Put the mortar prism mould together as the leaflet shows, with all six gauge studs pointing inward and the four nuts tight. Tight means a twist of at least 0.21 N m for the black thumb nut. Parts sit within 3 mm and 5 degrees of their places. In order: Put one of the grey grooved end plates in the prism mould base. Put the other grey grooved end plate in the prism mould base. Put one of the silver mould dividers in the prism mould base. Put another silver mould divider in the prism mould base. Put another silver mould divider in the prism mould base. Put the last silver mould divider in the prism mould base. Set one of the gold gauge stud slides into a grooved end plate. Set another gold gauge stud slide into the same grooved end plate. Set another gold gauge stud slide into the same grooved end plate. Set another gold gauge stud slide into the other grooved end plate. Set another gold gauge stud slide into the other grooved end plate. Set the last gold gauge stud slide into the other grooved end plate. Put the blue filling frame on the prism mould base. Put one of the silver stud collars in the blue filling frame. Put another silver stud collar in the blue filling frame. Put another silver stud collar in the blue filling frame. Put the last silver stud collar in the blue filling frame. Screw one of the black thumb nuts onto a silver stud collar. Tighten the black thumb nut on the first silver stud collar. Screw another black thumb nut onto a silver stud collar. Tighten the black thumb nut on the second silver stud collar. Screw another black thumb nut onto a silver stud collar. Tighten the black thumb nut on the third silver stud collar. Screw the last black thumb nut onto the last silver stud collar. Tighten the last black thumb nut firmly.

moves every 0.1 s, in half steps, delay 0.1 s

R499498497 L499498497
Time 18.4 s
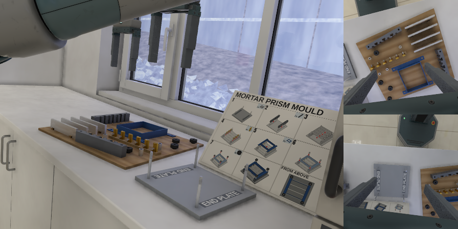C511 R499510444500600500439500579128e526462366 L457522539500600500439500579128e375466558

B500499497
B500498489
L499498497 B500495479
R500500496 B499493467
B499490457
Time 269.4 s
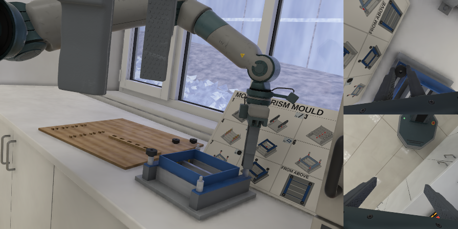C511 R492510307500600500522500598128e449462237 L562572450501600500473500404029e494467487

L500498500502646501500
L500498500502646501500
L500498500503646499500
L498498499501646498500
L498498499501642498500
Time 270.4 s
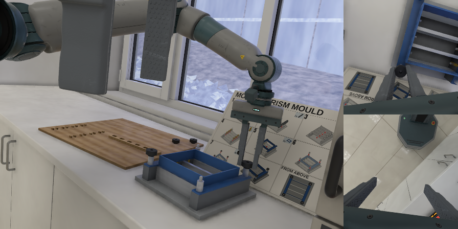C511 R492510307500600500522500598128e449462237 L563572451500600500411500545029e494472491

L498498499501566498500
L498498499501568498500
L498498499501566498500
L498498499500554500500
L498498499500500500500
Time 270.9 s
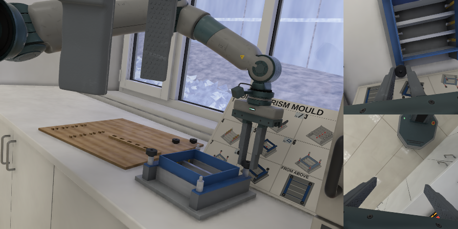C511 R492510307500600500522500598128e449462237 L563572451500600500439500579029e494472490

hold
hold
hold
hold
L496498498500496500511
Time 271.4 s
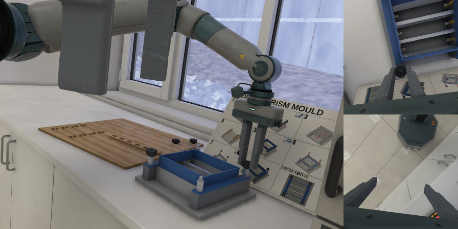C511 R492510307500600500522500598128e449462237 L563572451500600500437500578029e494472490

hold
hold
hold
L497480501
L494464508500496500500
L481456535500482500500
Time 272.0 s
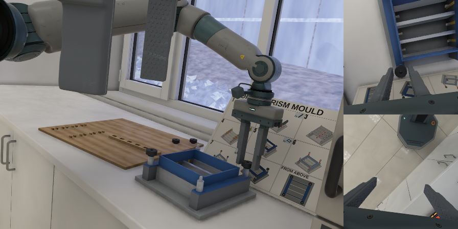C511 R492510307500600500522500598128e449462237 L562572450500600500436500577040e494471490

L466458568500464500500
L451470601500438500500e436496572
L441480623500418500503e427504581
L436488633500404500500e418512586
L434494637500398500500e415518584
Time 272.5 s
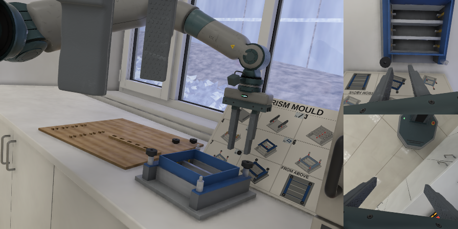C511 R492510307500600500522500598128e449462237 L557565464501600500417500556040e484469501

L434496639500396500500
L434498637500396500500
L434498639500396500500
L434498637502398501500
L434500639502398501500e416568562
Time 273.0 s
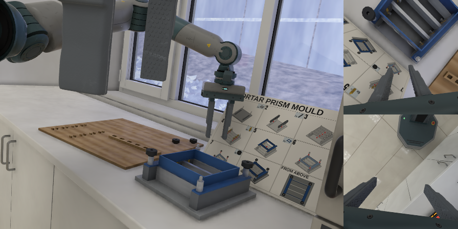C511 R492510307500600500522500598128e449462237 L544564492501600499401501488043e465474518

L435502640502398501500e416584558
L434504642502396501500
L434508642502396501500
L434512639502396501500
L435518635499396502500e449662514
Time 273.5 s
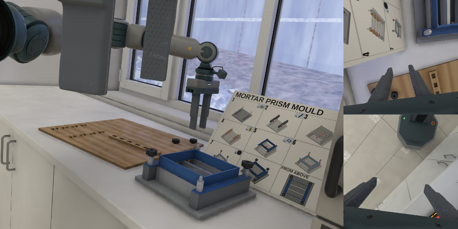C511 R492510307500600500522500598128e449462237 L532565520501600500433501426043e446493530

L434530633499396502500
L435542626501400503500
L445558605503412503500
L457568579503430503500
L473564549504454502500
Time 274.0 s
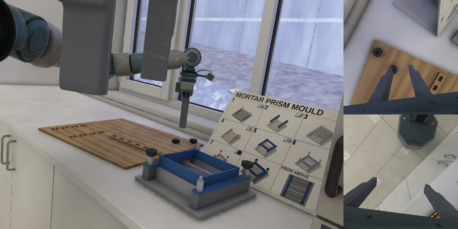C511 R492510307500600500522500598128e449463237 L520572545501600499496499400043e437522532

L486552526504474502500
L493532510
hold
hold
hold
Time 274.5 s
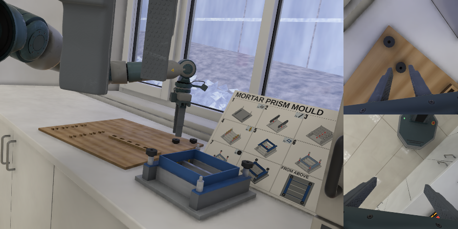C511 R492510307500600500522500598128e449463237 L517582552500600500517500401043e435527531

hold
L496506498
L496518498
L496530498
L496534498
L496530498
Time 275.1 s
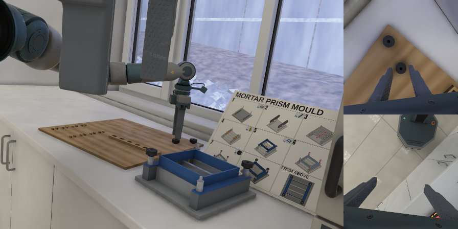C511 R492510307500600500522500598128e449463237 L517585552500600500517500401043e435528531

L496524498
hold
hold
hold
L496498498501500498460
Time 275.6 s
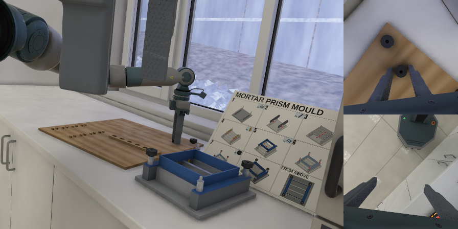C511 R492510307500600500522500598128e449463237 L517590552500600500517500401043e434530530

L496498498501500498460
L498498499500500500469
hold
hold
hold
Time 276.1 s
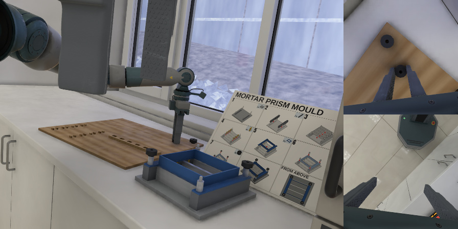C511 R492510307500600500522500598128e449463237 L517590552500600500517500401030e434530530

hold
L497482497
L495462496501496498500
L497434492501480498500
L498412486500462500500
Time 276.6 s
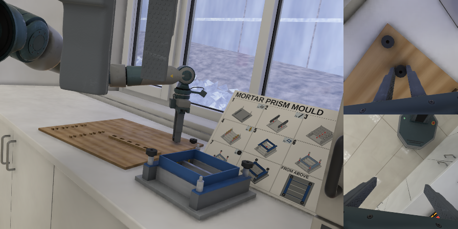C511 R492510307500600500522500598128e449463237 L517587552501600500518500402030e435529531

L503398466500440500500e514450509
L508394444500422500500e518444508
L514404416498412499500e517450506
L517422396498406499500e521454503
L521444379497404501500
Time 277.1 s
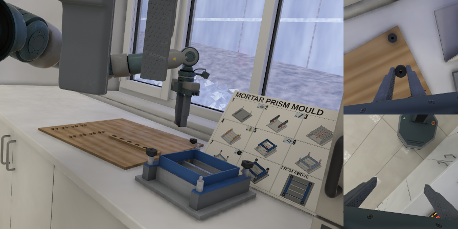C511 R492510307500600500522500598128e449462237 L519569543501600501560500420030e436522532

L522460371497402501500
L522474367498402499500
L524480363496402498500
L523488365496402498500
L523492365496402498500
